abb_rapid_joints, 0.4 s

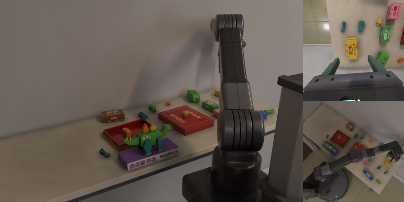R joints 31 64 25 0 92 -40, 650 -427 1011, -1 0 -100, -15 99 0, 89. Torso joints 460. Base. Camera -535 548 1457, 84 -38 -38, -42 -91 -2
MoveAbsJ [30.7,63.6,25.0,-0.2,91.7,-39.5], vmax, fine, tool0;
g_MoveTo 89.0;
Set_torso [460.1];
Set_base [0.0,0.0,0.0];

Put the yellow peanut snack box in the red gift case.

MoveAbsJ [31.2,67.9,28.5,0.1,83.4,-41.1], vmax, fine, tool0;
Set_base [0.0,0.1,0.0];
